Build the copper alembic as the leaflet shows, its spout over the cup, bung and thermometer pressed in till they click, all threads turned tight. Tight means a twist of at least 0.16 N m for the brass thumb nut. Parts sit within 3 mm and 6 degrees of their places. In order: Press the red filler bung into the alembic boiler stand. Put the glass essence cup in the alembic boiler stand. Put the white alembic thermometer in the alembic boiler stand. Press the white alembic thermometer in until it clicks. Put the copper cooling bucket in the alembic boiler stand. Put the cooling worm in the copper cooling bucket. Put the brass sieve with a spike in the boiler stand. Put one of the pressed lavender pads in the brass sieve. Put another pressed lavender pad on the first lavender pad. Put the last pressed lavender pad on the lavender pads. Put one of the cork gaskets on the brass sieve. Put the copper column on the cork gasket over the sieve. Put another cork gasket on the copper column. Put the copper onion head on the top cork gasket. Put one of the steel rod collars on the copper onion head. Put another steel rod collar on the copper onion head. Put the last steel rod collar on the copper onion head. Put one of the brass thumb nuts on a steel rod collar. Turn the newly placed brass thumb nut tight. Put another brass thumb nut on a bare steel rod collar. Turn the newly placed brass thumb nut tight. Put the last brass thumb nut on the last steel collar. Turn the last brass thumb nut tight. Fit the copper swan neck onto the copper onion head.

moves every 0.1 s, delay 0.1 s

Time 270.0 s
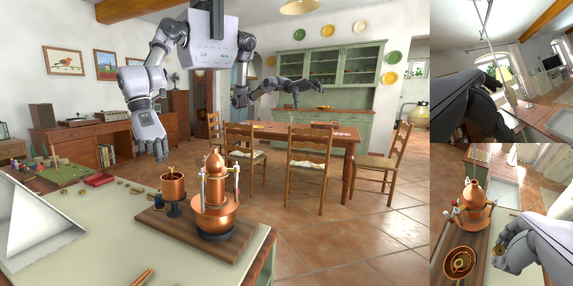C514 R457548399493593536554534423020t515528624i522563625m505563625r488543556l472540551e421507476 L602512482509571430453565559096t515512623i526395624m505394625r484394622l460398603e544520594

hold
hold
hold
hold
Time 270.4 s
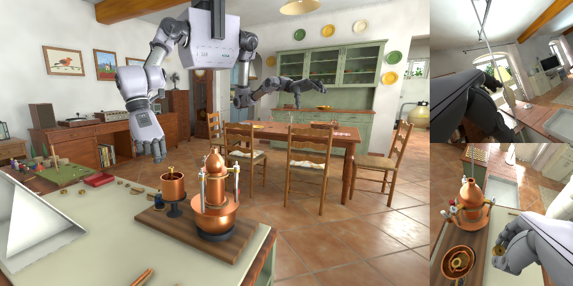C514 R456548400493593537554535423020t515528624i522563625m505563625r488543556l472540551e420507476 L602512482508571430453565560096t515512623i526395624m505394625r484394622l460398603e544520594

hold
R512498495498494498500
R523495491495488497500
R531493488493482495500
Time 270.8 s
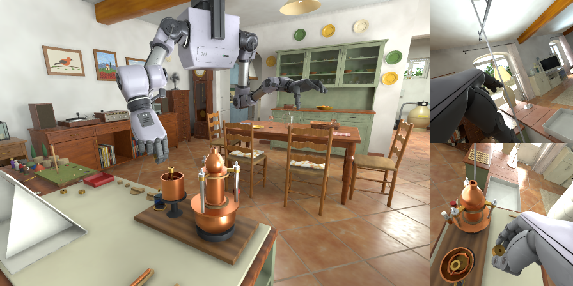C514 R461547397492594533561531427020t515528624i522563625m505563625r488543556l472540551e425508474 L602512482508571430453565560096t515512623i526395624m505394625r484394622l460398603e544520594

R532492488492478494500t502510498i500494498m500493497
R532491488490475493500
R531492488490475492500
R529493489490475493500
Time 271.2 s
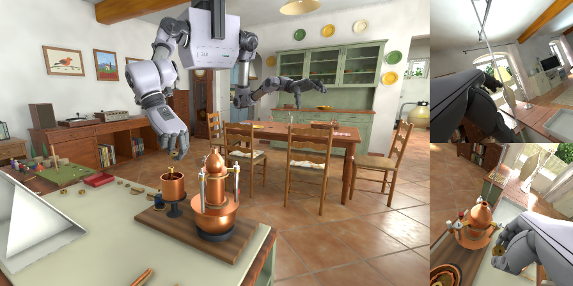C514 R474544392492598518584516448020t516527625i522562625m505562625r488543556l472540551e434507470 L602512482509571430453565560096t515512623i526395624m505394625r484394622l460398603e544520594

R531494488490475493500
R534496487491476493500
R534500486492478493500
R523509490494485496500
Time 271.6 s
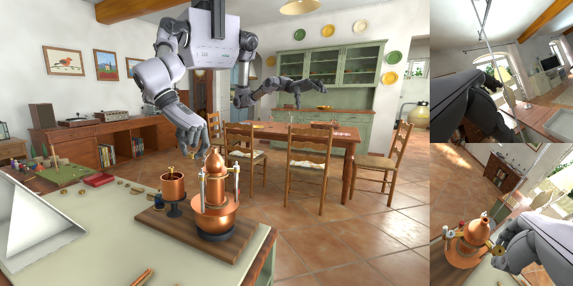C514 R486543387498600504597503476020t516527625i522562625m505562625r488543556l472540551e441506465 L602512482509571430453565560096t515512623i526395624m505394625r484394622l460398603e544520594

R509517496497494498500
R501515501t500512497m500495498
R500505500500500500500
hold
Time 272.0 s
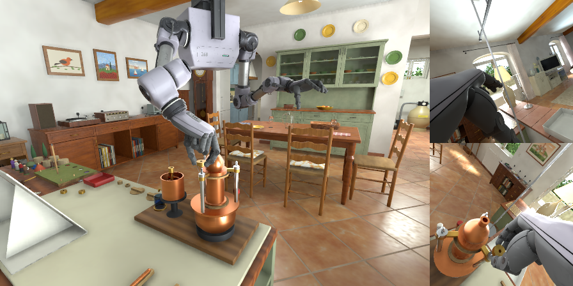C514 R491548385500600500599500485020t515527625i522562625m505562625r488543556l472540551e447504463 L602512482508571430453565560096t515512623i526395624m505394625r484394622l460398603e544520594

hold
hold
R499502501499500500500
R499504501
R499506501
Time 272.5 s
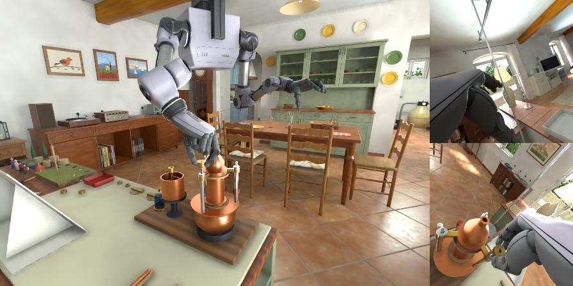C514 R491548385500600499599500485020t514528625i522562625m505562625r488543556l472540551e447504463 L602512482508571430453565560096t515512623i526395624m505394625r484394622l460398603e544520594

R500506500
R500506500
R500506500
R500506500
